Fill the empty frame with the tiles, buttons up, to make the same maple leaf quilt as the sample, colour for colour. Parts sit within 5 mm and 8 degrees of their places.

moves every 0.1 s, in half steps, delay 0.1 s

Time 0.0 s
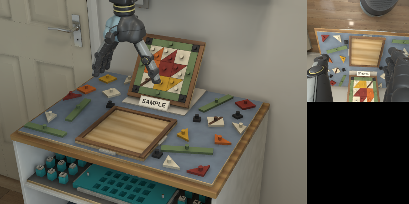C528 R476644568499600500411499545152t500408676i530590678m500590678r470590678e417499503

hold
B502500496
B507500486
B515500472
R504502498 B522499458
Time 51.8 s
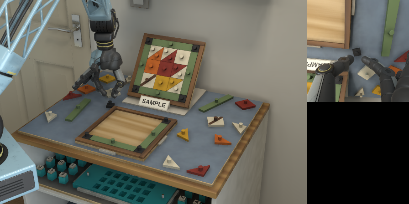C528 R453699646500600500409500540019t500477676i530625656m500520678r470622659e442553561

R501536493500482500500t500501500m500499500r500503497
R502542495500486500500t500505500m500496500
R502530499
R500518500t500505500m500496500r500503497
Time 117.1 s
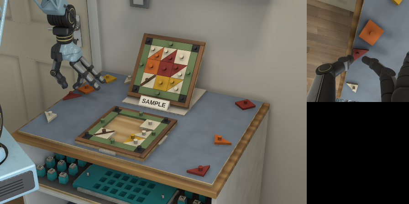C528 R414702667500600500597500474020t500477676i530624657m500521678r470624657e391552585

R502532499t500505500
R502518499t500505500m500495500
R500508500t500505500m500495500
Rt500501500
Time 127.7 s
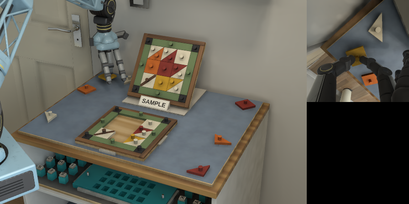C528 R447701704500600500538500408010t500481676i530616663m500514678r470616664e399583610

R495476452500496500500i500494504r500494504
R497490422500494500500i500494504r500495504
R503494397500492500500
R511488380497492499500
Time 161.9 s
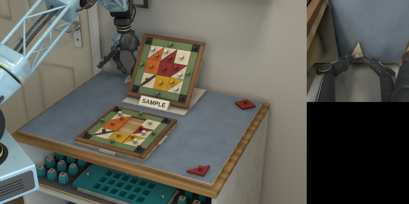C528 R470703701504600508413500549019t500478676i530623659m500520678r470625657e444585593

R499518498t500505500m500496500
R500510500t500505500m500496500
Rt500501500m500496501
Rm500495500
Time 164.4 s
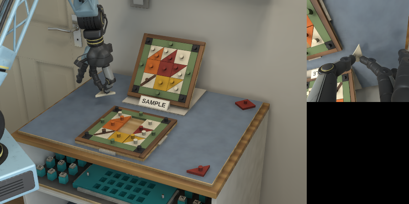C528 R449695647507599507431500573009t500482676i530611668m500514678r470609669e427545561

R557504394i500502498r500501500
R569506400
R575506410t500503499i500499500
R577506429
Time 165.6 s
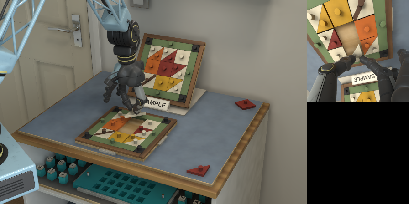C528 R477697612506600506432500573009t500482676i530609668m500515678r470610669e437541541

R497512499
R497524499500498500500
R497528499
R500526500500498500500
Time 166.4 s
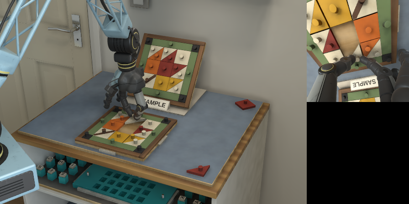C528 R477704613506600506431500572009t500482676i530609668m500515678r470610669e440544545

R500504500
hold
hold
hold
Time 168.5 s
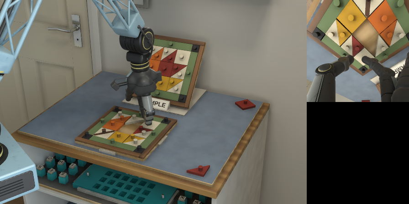C528 R490697593506600502480500598020t500477676i530625656m500521678r470625657e436539538

R569500402500582504500
R570500399500582504500
R570500399499582503500
R569502400501582502500
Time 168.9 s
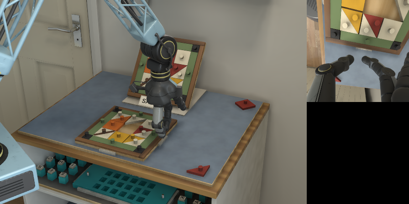C528 R504697573503600499539500592020t500477676i530625657m500521678r470624657e439539534

R569502400501582502500
R569502400503582501500
R567504401503580501500
R559504413503570501500
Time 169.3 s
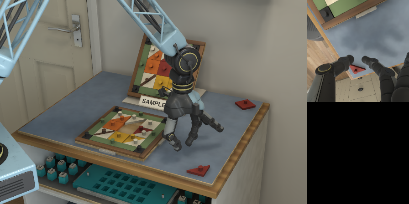C528 R518698553501600499584500554020t500477676i530625657m500521678r470624657e444541530

R550504426503558501500
R536504448500542500500
R522504466500528500500
R511502486
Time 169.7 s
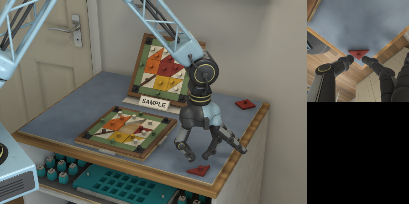C528 R528699539499600500598500519020t500477676i530625657m500521678r470624657e450544527

R503500497499504498500
hold
hold
R500518500
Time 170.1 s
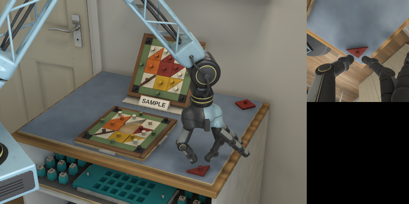C528 R528699538500600500599500515020t500477676i530625657m500521678r470624657e450545528

R503536501t500501500m500497500
R501542502t500505500m500494499
R501532502m500494500
R498518501m500494500
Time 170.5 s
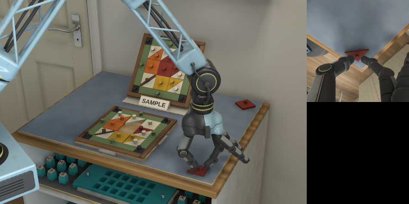C528 R529705538500600500599500515015t500479676i530625657m500517678r470624657e454547528

R500510500t500505500m500495500
Rt500501500m500497499
Rt500503499i500497503m500495497r500497502
Ri500494505r500495505
R500504500i500493506r500494505
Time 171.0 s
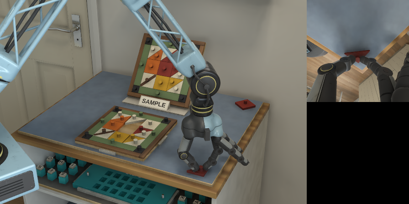C528 R529707538500600500599500515010t500482675i530622659m500515678r470621660e455548529

R500494500i500494505r500492506
R500480500i500494505r500492506
R497464503
R493456508i500497502r500494504
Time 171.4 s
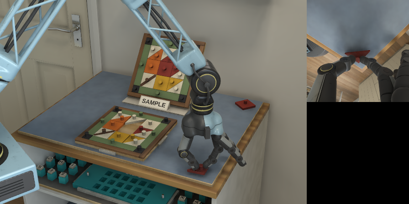C528 R529703538500600500599500515010t500482676i530616665m500515678r470613666e453547528

R483454521i500499500r500495503
R471460538500502500500
R455474565i500498501
R440490585i500495503
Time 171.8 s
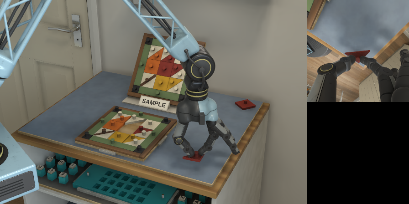C528 R524696544501600500599499514010t500482676i530614665m500515677r470609669e447543529

R430500596501500502500
R425500600
R424500603
R425500605
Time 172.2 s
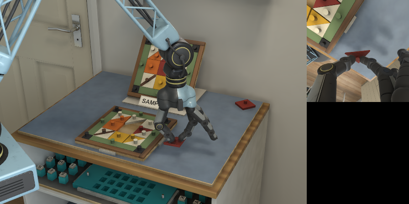C528 R508695566500600500599500514010t500482676i530609668m500515677r470608669e436539538

R424502603
R424502603
R424502603
R425506600
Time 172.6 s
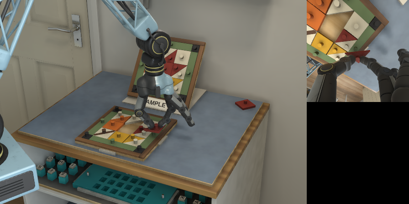C528 R493695587500600500599500514010t500482676i530609668m500515677r470608669e428539547

R434506590
R446506573501502502500
R462506552
R476504533
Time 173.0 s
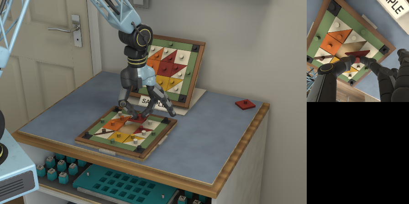C528 R481697603500600499599500513010t500482676i530609669m500515677r470608669e423540554

R488502517
hold
hold
hold
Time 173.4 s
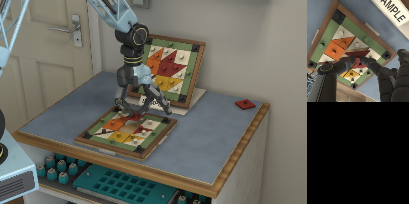C528 R479697605500600500599500513010t500482676i530609669m500515677r470608669e423540555

R499512498
R499526498
R499532498
R500526500
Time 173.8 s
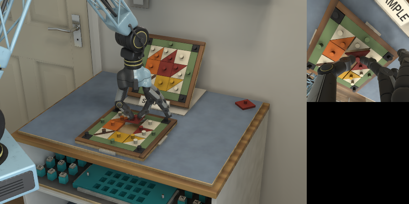C528 R479701605500600500599500513010t500482676i530609669m500515677r470608669e425542557

R502516504
R506508508
R505506506
R501506502
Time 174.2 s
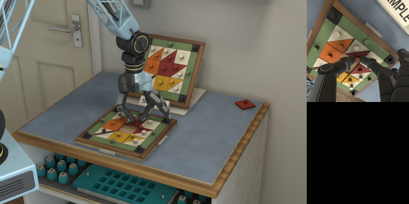C528 R480704606500600500599500513010t500482676i530609669m500515677r470608669e426543559

hold
hold
hold
Rt500501500m500498500
Rt500499500m500499500
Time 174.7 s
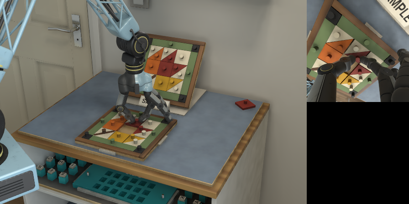C528 R480704606500600500599500513010t500482676i530609669m500515678r470608669e427544559

R499502498m500501500
Rt500499500
Rt500498500m500501499
Rm500501499
Rt500496500m500503499
Rt500496500m500502500
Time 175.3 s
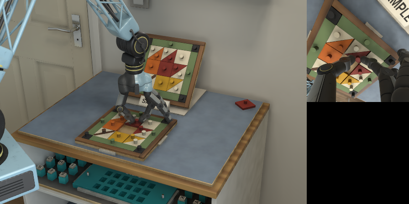C528 R480704606500600500599500513014t500480675i530609669m500517677r470608669e427544559

Rt500495500
Rt500496501
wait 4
R500494500
R501480502t500499501
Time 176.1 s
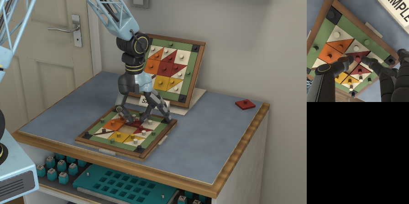C528 R480704606499600500599501513019t500476676i530609669m500519677r470608669e427543559

R502468499t500501500i500504497r500505497
R500464496502502499500i500510493m500501501r500510493
R509474491502508499500i500512492r500512491
R529486487500516500500i500510493r500511492
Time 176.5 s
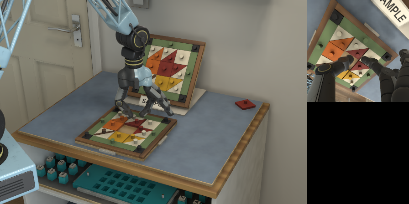C528 R480698605500600501599500512020t500476676i530615665m500520678r470614665e424541556

R561498494500524500500i500507495r500508494
R591500507503534501500
R610500520503540501500i500502498
R621500528502544499500i500502498
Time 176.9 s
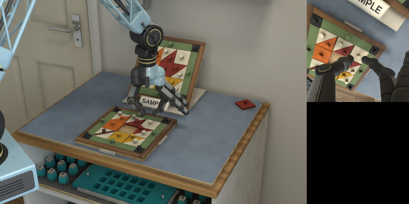C528 R494697605500600501600500493020t500477676i530623658m500520678r470624657e428543557

R623500534504546498500r500500499
R622500536504546498500
R622500536504546498500r500501499
R622500541503546497500r500505496
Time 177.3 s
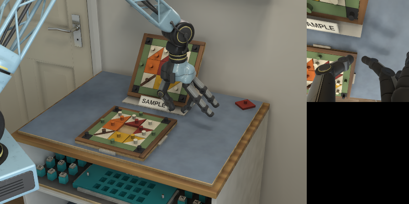C528 R519697612500600502592501461020t500477676i530625657m500520678r470621661e439554565

R621500543505546496500r500505496
R619500544505546496500r500503497
R619502544505546496500
R618502547503546497500
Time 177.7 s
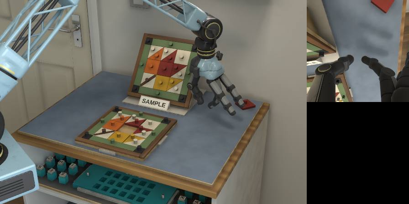C528 R544697621502600503574501433020t500477676i530625657m500520678r470624658e450568573

R612502548503544497500r500503497
R601504546502538495500
R590504542502534495500
R577504539503532497500
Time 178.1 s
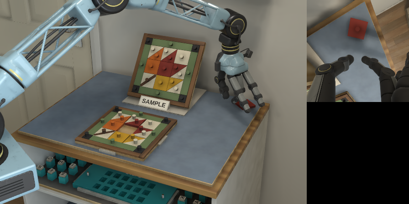C528 R566698630505600503551500414020t500477676i530625657m500520678r470622659e463589580

R567504540503528497500
R553504535503524497500
R537504532503518497500
R523502520503512497500
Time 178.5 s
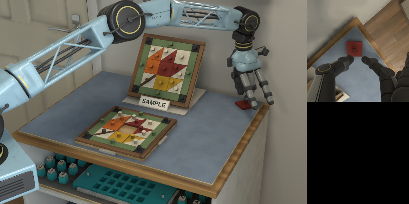C528 R580699639507600502532500405020t500477676i530625657m500520678r470622659e474614581

R511500510
hold
hold
hold
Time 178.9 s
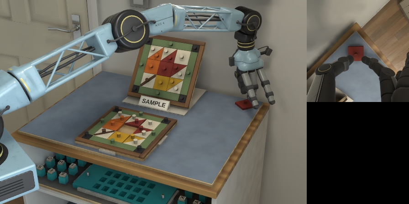C528 R581699640508600503530500405020t500477676i530625657m500520678r470622659e476617581

R497518503500500500500
R498536505
R500544504
R501532502t500502500m500498500r500502498
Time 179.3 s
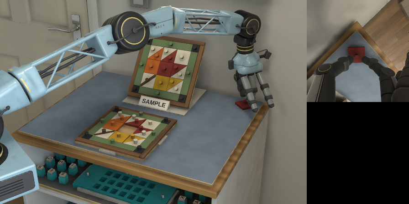C528 R581705641508600502530500405020t500477676i530625657m500520678r470622659e476620581

R500520500t500505500m500494500
hold
R500506500t500505500m500494500r500503497
Rt500505500m500494500
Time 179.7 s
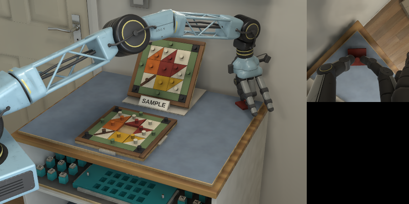C528 R581707641509600503530500405012t500480676i530625657m500516678r470621660e476621581

Rt500501500m500498499
R499504498t500503499i500496503m500495498r500501499
R499494498i500493506m500495497r500499501
R499480498t500504499i500493506m500493498r500497502
R498464496i500492506m500494498r500497502
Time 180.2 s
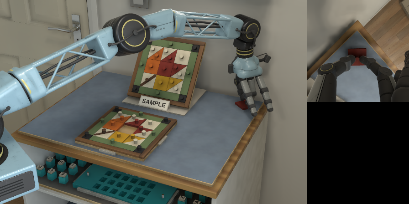C528 R581705641508600503530500405009t500481676i530619661m500514678r470619662e476619581

R494456492500498500500i500492506r500497502
R483466482500496500500i500493505r500495504
R467476471500492500500i500494504r500494504
R450488463498490501500
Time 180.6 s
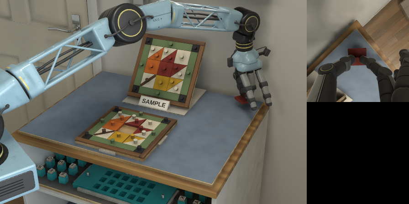C528 R577699638508600503533500406009t500481676i530611667m500514678r470614666e471607581

R439494462498488501500
R431498461498486501500i500498501r500497502
R420488460500484500500
R407480457500482500500
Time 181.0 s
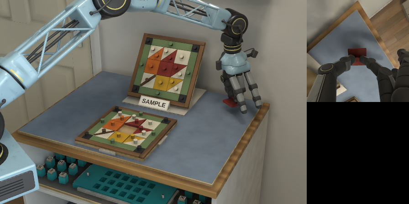C528 R563698630508600504542500409009t500481676i530608669m500514678r470609669e460586580

R396482455498482501500
R391492453498480501500
R389500454498480501500
R386498453498480501500
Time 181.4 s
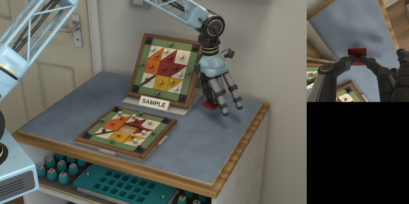C528 R541695620508599506554500416009t500481676i530608669m500514678r470608669e446566574

R385500456497480503500
R384500459497478503500
R386500458498478501500
R384500459498478501500
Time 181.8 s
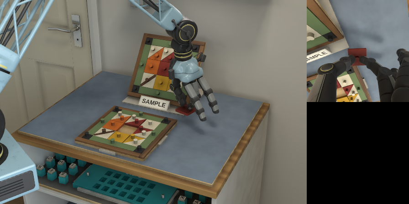C528 R518695611507600506567500425009t500481676i530608669m500514678r470608669e434552566

R383502461499480503500
R385504460499480503500
R385504460499480503500
R385504460498480501500
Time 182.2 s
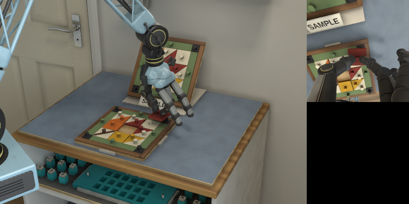C528 R497696604506600507576500435009t500481676i530608669m500514678r470608669e425543560

R398506465498482501500
R412506472499484503500
R435504479499488503500
R458502486499492503500
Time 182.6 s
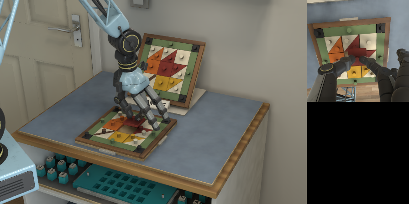C528 R476697598505600508583500445009t500481676i530608669m500514678r470608669e416536552

R479500492
R492502497
hold
hold
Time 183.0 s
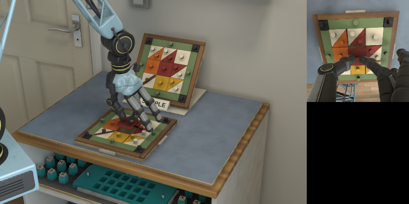C528 R472697596504600507585500447009t500481676i530608669m500514678r470608669e414535550

R501512502t500505498
R501526502500502500500
R501530502
R500524500
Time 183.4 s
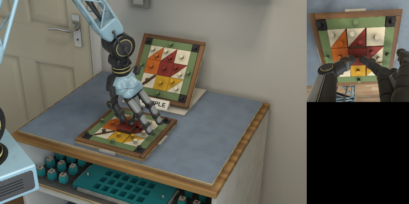C528 R472701597504600507584500446009t500481676i530608669m500514678r470608669e416537553

R499514498
R502510499
R502506499
R500504500
